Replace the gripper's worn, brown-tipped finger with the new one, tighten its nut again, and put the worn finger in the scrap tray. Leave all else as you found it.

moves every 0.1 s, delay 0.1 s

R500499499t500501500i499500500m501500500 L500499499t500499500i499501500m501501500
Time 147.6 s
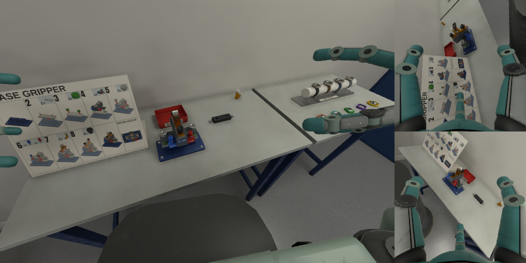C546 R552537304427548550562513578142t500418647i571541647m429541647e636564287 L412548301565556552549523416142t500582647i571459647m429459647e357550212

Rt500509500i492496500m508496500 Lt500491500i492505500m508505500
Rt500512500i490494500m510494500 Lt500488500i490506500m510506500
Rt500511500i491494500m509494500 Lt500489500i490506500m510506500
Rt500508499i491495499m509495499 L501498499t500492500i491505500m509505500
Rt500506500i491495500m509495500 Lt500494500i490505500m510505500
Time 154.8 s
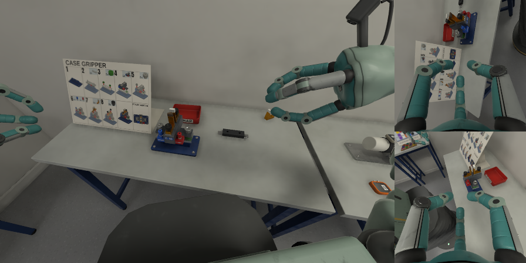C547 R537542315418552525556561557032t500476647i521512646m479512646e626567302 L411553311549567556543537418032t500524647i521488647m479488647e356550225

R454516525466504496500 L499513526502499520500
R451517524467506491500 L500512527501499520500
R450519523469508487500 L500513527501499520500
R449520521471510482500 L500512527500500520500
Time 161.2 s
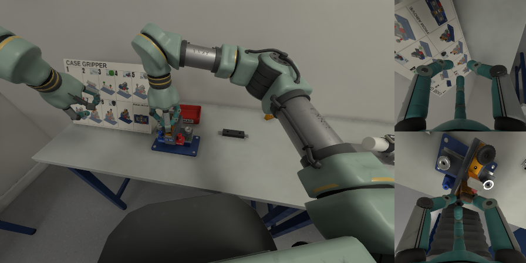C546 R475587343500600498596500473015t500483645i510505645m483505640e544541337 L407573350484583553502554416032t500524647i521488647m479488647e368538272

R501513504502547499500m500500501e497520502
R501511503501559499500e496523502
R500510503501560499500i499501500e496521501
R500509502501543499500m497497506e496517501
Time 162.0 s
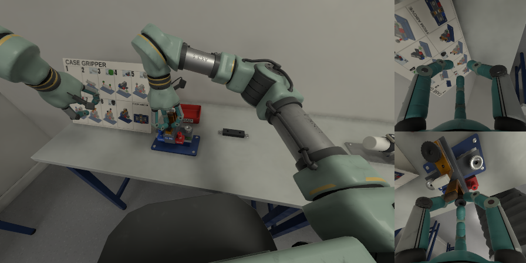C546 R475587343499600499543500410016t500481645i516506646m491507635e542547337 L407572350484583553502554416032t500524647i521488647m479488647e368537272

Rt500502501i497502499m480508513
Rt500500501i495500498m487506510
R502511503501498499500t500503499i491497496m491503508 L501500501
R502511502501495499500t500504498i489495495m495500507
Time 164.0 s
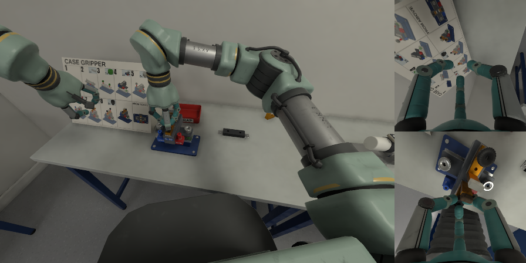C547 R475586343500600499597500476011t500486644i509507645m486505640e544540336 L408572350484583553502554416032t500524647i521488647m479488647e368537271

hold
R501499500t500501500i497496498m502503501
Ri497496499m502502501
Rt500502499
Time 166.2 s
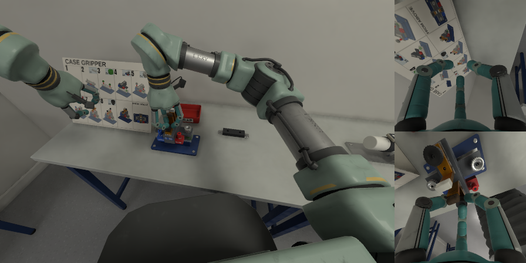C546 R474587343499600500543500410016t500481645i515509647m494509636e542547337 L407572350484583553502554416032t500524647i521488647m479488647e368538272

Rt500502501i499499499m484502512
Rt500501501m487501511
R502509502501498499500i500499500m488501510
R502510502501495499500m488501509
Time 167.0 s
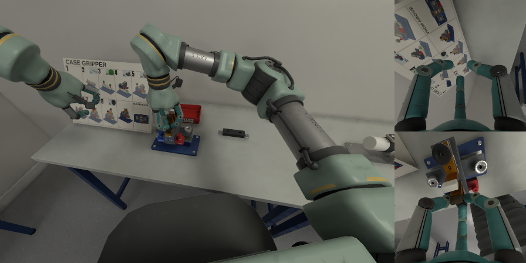C546 R474587343500600500555500416015t500483646i514508646m493510638e543545337 L408572350484583553502554416032t500524647i521488647m479488647e368538272

R502510503501444500500t500503499e501497500
R502510503501465500500t500503499i495498498e502501500
Re500507501
hold
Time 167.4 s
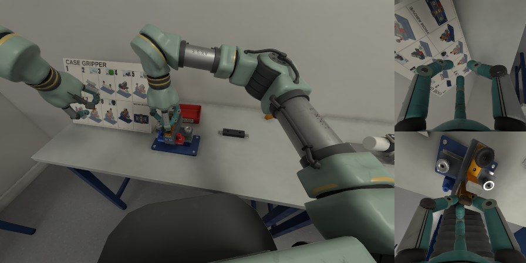C546 R474587343500600499597500474007t500487645i508506644m490505638e543541337 L408572351484583553502554416032t500524647i521488647m479488647e368538272

hold
hold
R501499500500500500500
hold
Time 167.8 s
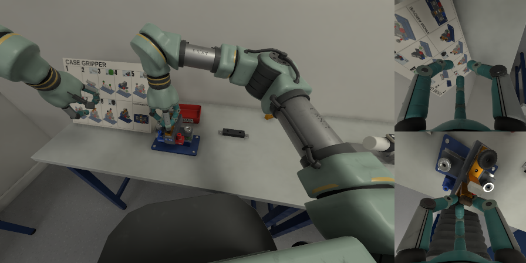C546 R474587343500600500597500477008t500486645i507507644m490505638e543541337 L407572351484583553502554416032t500524647i521488647m479488647e368538272

hold
R501502499
Rt500502499i499496499m497502504
hold
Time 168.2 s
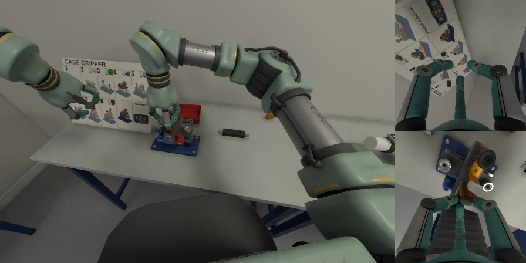C547 R474586343500600499597500476007t500487645i507507644m491505640e543540336 L408572350484583553502554416032t500524647i521488647m479488647e368538271

R501499499500500500500
Ri499495499m498502503
R501499500
Rt500503499i499496499m497503503
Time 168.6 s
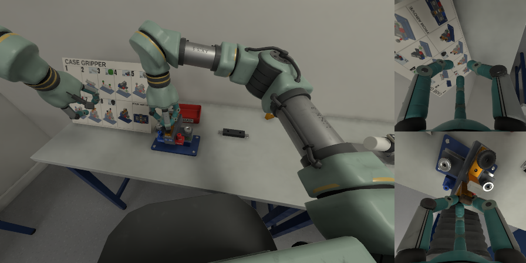C547 R474586343500600499597500476006t500487645i507507644m491504641e543540336 L407572350484583553502554416032t500524647i521488647m479488647e368538271

hold
R501499499500500500500
Ri498495498
Rm497502503
hold
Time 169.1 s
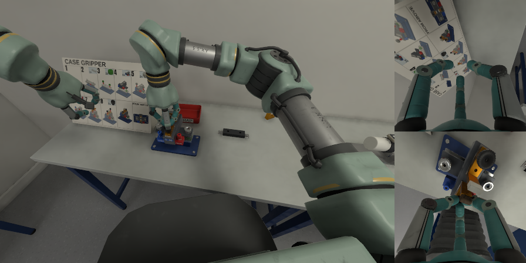C547 R474586342500600499597500476005t500489645i507507644m491505641e544540336 L408572350484583553502554416032t500524647i521488647m479488647e368537270

R501502499501501500500t500501500i499496499
R501509500501505500500t500497501i503498500m495504504
R502513502501516500500t500492502i509502502m492506505
R502513503501536499500t500490502i512504502m490507506
R502512504500553499500t500491501i512504502m488507507
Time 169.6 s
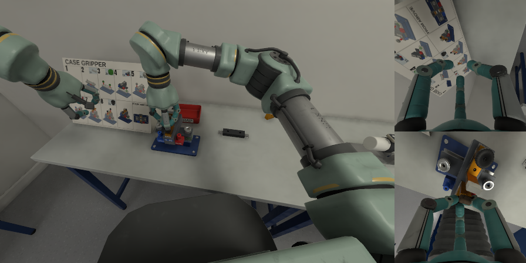C546 R474587343499600500595501469008t500486645i508507645m491505640e543541336 L407572350484583553502554416032t500524647i521488647m479488647e368538271

R501511504500563499500m487508508e495524502
R502511503500558500500t500498500i503501501m486507509e497523502
R502511502501538500500m485506509e499517501
R502511502t500501500i499500500m484505510e498512501
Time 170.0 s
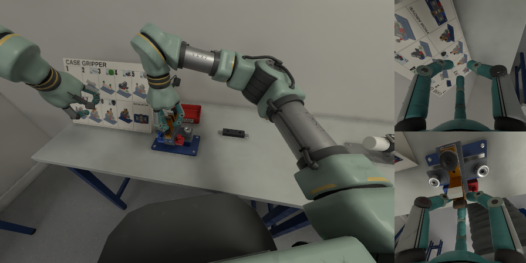C546 R474587343499600499555500417026t500477647i520511647m488512641e542546337 L407572351484583553502554416032t500524647i521488647m479488647e368538272

Rm482505511e499510501
Rm480505511
Rt500503500m478504511
Rt500503499m476504510
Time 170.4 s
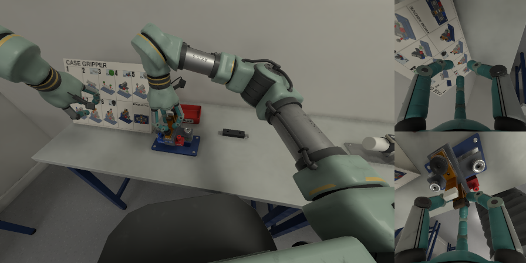C546 R474587343499600500543500410026t500477647i519511647m490514643e542548337 L408573351484583553502554416032t500524647i521488647m479488647e368538272

Ri498499499m487497506
R503514502500500498500t500505498i495497498m494495503
R503514501501498499500t500509497i491495496m499492500
R503513502501495499500t500510496i491495496m500492500
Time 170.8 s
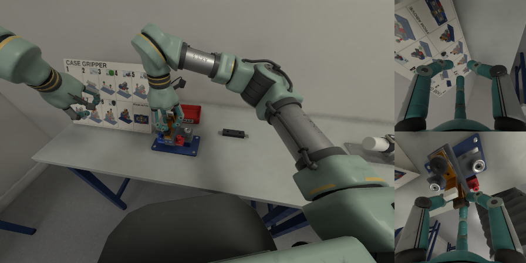C546 R474587343499600499543500410024t500477647i518510646m490514642e542548337 L407573350484583553502554416032t500524647i521488647m479488647e368538272

R504512503501485499500
R505511504501466499500
R504510504501448499500t500501500i500501501m495497506
R503510503501437499500
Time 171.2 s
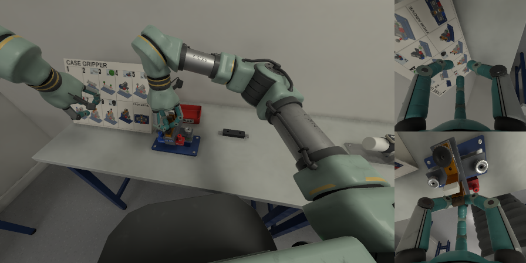C546 R474588343499600499554500416010t500485644i511505643m493509638e543547337 L408573351484583553502554416032t500524647i521488647m479488647e369538272

R502510502501443499500i500501501m494502507
R502510502501463500500t500501500i498499499m495503507
R502510501500484500500t500503499i496498498m495503507e500508501
Re499510501
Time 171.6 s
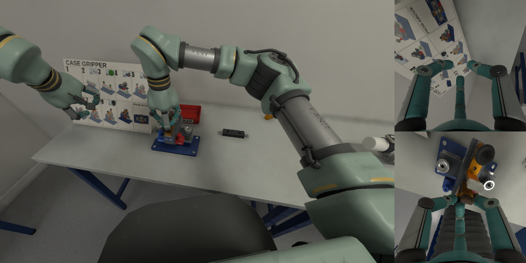C546 R474588343500600500596500474006t500485645i511507644m497501635e544541337 L407573350484583553502554416032t500524647i521488647m479488647e368538272

hold
R502509501
hold
R502509501499502499500t500502499i498498499m497502505
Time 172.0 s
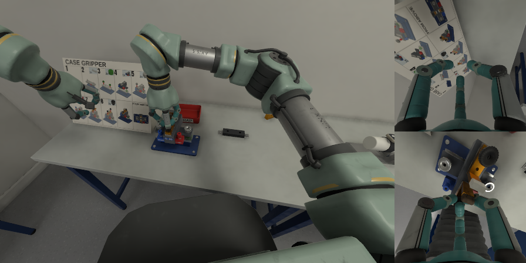C546 R474587343499600500597501477005t500485645i511507644m497501635e543541337 L407572350484583553502554416032t500524647i521488647m479488647e368538272

R502509502499506500500t500501500i499500500m500500501
R503509503500517500500t500499500i501501500m499500500
R503508502500536500500t500498500i501501500m498501501
R502507500499553500500
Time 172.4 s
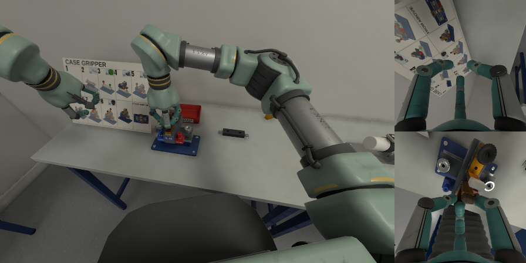C547 R474588344499600500595501469005t500484645i512508644m499500632e544542337 L407572350484583553502554416032t500524647i521488647m479488647e368538271

R501506499499563500500e494522502
R501505499499558500500m495503506
R501505499500537499500m493503508
R502505500500517499500i497501499m492504509
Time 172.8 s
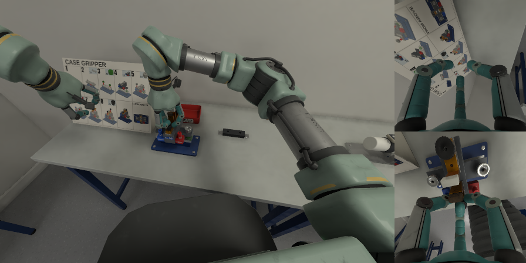C547 R475589344499600500555500416007t500483645i515508645m500499630e543547337 L408572350484583553502554416032t500524647i521488647m479488647e368538271

Rm491504510
Ri496501498m490504510
Rm489505511
R501504499t500497502i502502502m481511518
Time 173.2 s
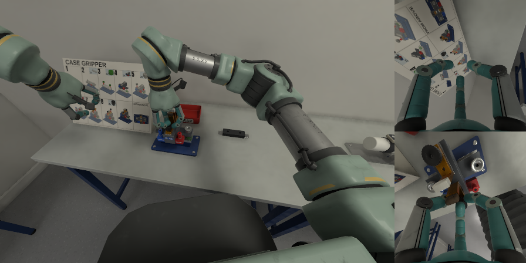C547 R475589344500600500542500409007t500483645i515508645m500500631e542548337 L407572350484583553502554416032t500524647i521488647m479488647e368538271

R501502498499499500500i504502502m483510517
R501501497499498500500m485509515
R502503498499494500500t500503499i498498499m485507511
R502505500500485500500t500507498i492496497m489504508
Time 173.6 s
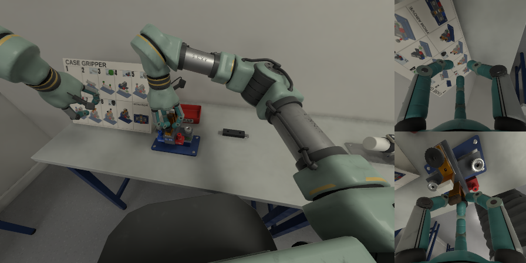C547 R474588343500600500544500410013t500480647i518510646m499503636e542547337 L407572350484583553502554416032t500524647i521488647m479488647e368538271

R502505500500465500500t500509497i490494496m491503507
R502505500500448500500m492502506
R502505500500437500500i494497497m493502506
R502505500500443500500t500494503i504503503m488505509e502492499
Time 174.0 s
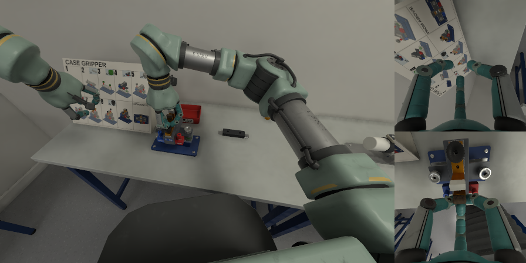C547 R474588343500600500579500438002t500488644i511506644m498502636e543544337 L408572350484583553502554416032t500524647i521488647m479488647e368538271

R501505500500463500500m486507510e499499500
R501504500m484508510
Ri506499502m482510512
Ri506498502m480512512
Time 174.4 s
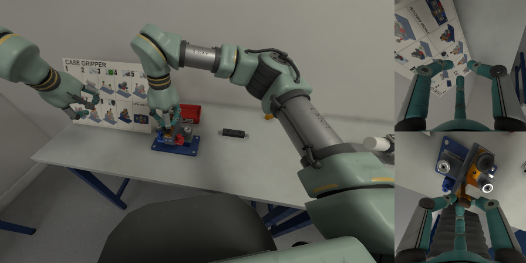C547 R474588343499600500597501476009t500483647i511512646m496502638e544541336 L407572350484583553502554416032t500524647i521488647m479488647e368538271

Rm479513512
R501505500500501499500t500496500i511499501m469519513
R502506500500505499500i511499500m466521513
R502506500500515499500i512498500m463523513
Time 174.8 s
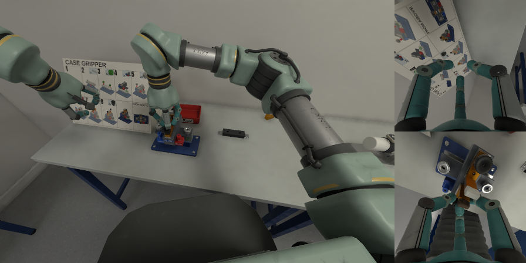C547 R474587344499600500597501475016t500481647i515515647m493502640e544541336 L407573350484583553502554416032t500524647i521488647m479488647e368538271

R502507498499534499500i508496500m465524511
R502508497499551499500i503497499m467524509
R502509496499562500500i497499500m468523508
R501509496500559500500i495500500e494524502
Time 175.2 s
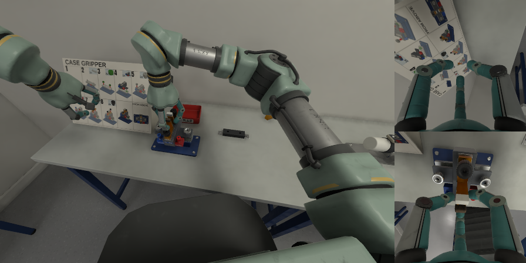C547 R475587344499600500577501436030t500479647i525511647m484511645e543542336 L408573350484583553502554416032t500524647i521488647m479488647e368538271

R500508496500539499500i495500500m469516506e495519501
R500507496500518499500m470515505e496513501
Rt500501499m468511505e500505500
Rm481508502
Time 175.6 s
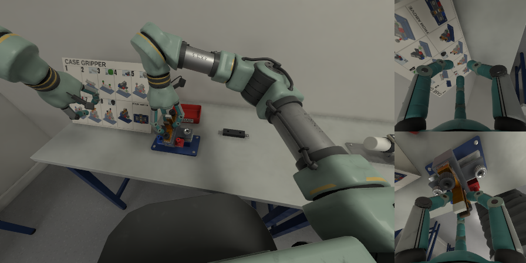C547 R474587344499600500543500410037t500477647i520511647m472518650e542546336 L407572350484583553502554416032t500524647i521488647m479488647e368538270

Rt500502499m512490498
R503498499500501500500t500502499m524485496
R503498499t500501500i496498500m498501498
R503495499500500500500m481511496
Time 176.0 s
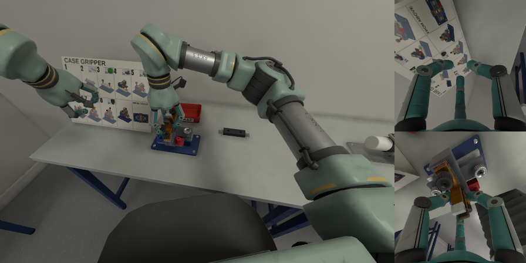C547 R475587343500600500542500409039t500476647i520511647m469517650e543546336 L408571350484583553502554416032t500524647i521488647m479488647e369537270

R504492499500499500500m485510497
R504493499500495500500t500502499m501500496
R503495499500488500500m506497498
R503497499500469500500i499500500m509495499
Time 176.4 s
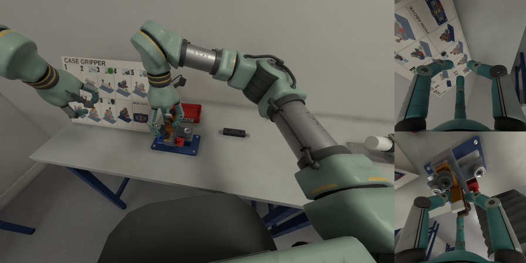C547 R475586343500600500545500411047t500475648i516509647m457525647e543545336 L408571350484583553502554416032t500524647i521488647m479488647e369537270

R502497499500451500500m510494500
R502498499500439500500m510494500
R501498499500440500500m510494500e500489498
R501499499500459500500m511494500
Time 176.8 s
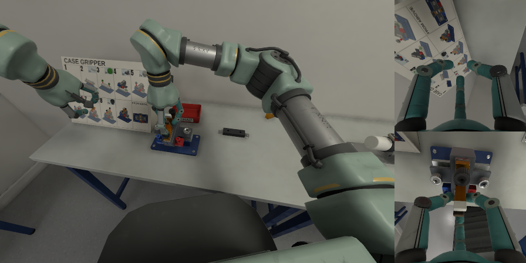C547 R475586343500600499587500452037t500477647i515509647m467519647e544540336 L408571350484583553502554416032t500524647i521488647m479488647e368537270

Rm511494500
Rm511494500
Rm511494500
Rt500504499i497495497m503499498
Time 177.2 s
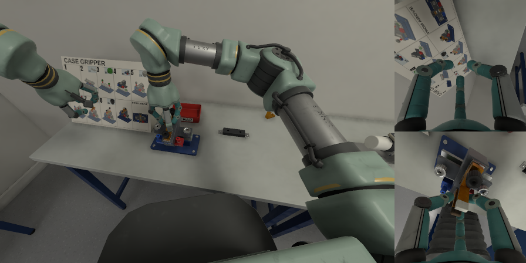C547 R475585343500600499597499476028t500478646i514512647m479512647e544538335 L407571350484583553502554416032t500524647i521488647m479488647e368537271

Rt500506498i495493496m502499497
R500499499500505501500t500504499i497495498m500500498
R500498498500513501500t500500501i503498500m499500501
R500498498501531500500t500497501i507500501
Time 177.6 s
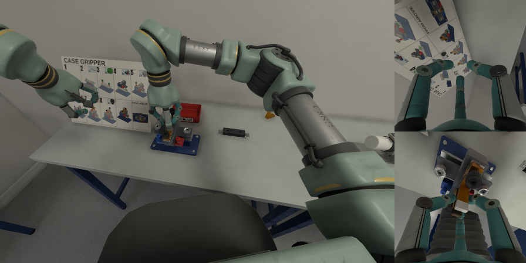C547 R475586343500600499596500473021t500481645i512511646m482510645e544539335 L407571350484583553502554416032t500524647i521488647m479488647e368537270

R501498498501549500500i507500501
R501499499500561500500i506501501
R501499499500562500500i503501500e495517502
R501499499500543500500i501500500
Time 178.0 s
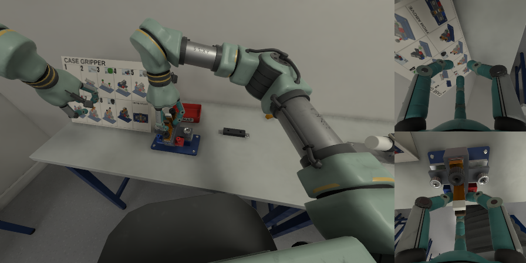C547 R475585343500600500565500424028t500478646i519511647m481511646e544541336 L408571350484583553502554416032t500524647i521488647m479488647e368537270

R502499499500522500500
hold
Ri499500500
hold
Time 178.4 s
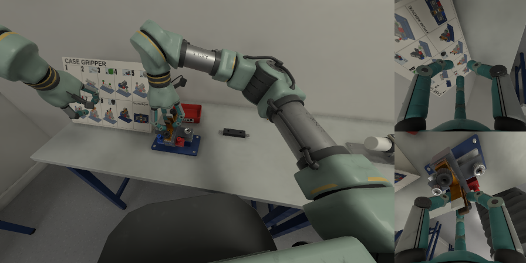C547 R475586343500600500541500409029t500477647i520511647m481511646e543545336 L408572350484583553502554416032t500524647i521488647m479488647e369537271

Rt500505500i496498500m503498500
R504500499500499500500t500503499i497498499m503499499
R504500499500497500500t500507497i493496497m507496497
R504500499500494500500t500510496i490494495m509495496
R504500499500488499500i491495496
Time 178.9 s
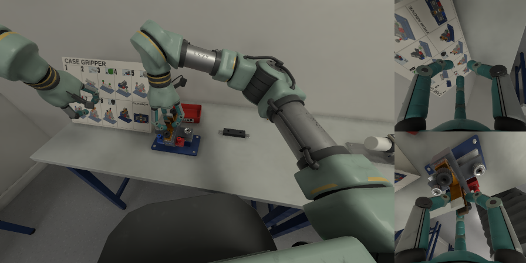C547 R475586343499600500542500409024t500478647i516509646m484509645e543545336 L408572350484583553502554416032t500524647i521488647m479488647e369537271

R503499499500470499500m505497498
R503498499500452500500
R502498499500439500500t500505498m503498499
R501498499500439500500i496496498
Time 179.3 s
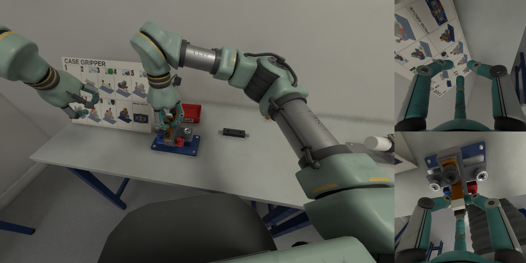C547 R475587343500600500568500427011t500484645i511508644m490506643e544543336 L408572350484583553502554416032t500524647i521488647m479488647e368537271

R500499498500456500500t500502500i499498500m502500500e499492498
hold
Rt500503499i501496500m507499498
Rt500505498i501494499m509498496
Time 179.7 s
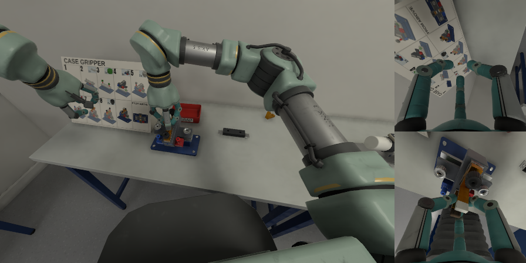C547 R475586343500600500597500475014t500484645i507510643m485506646e544538335 L407571350484583553502554416032t500524647i521488647m479488647e368537270

hold
R501499499500500500500
hold
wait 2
R501498498500504500500t500504499i500496500m507499497
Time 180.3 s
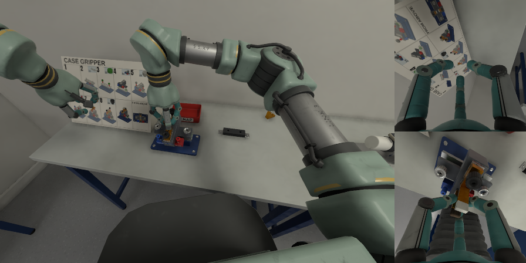C547 R475586343500600500597500475014t500484645i506510643m485506646e544538335 L408571350484583553502554416032t500524647i521488647m479488647e368537270

R500498497499512500500t500501500i501498500m503499499
R500498497499530500500t500499500i501500500m499500500
R500499497500548500500t500498500i502501500m498501500
R501499498500560500500t500496500i502502500m497501500
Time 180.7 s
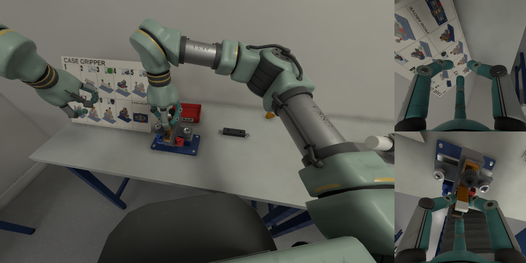C547 R475585343500600500589500454015t500484646i508510644m484506646e544539335 L408571350484583553502554416032t500524647i521488647m479488647e368537270

R501499498500561500500t500497500e495517502
R502499499500543500500m498501500
Ri500500499
R503499500
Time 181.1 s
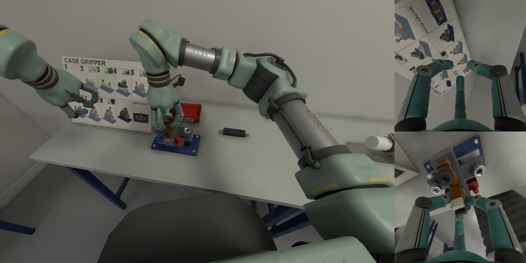C547 R475586343500600500543500410022t500479646i511513645m482507646e543544336 L408571350484583553502554416032t500524647i521488647m479488647e369537271

R503499500500501500500t500502499
hold
Ri497499498
Rt500502501i506497502m503501501
R503500499500499500500t500501500i504496501m503501499
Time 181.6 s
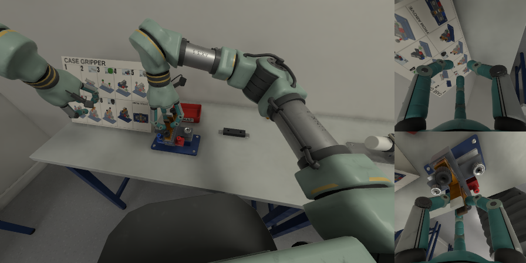C547 R475586343500600500541500409023t500479646i511513644m482508646e543544336 L408571350484583553502554416032t500524647i521488647m479488647e369537271

R503500499500498500500t500504499i500494500m507499498
R504500500500494500500t500507497i492493497m510496496
R504500500500489500500t500507497
R503499500500472500500
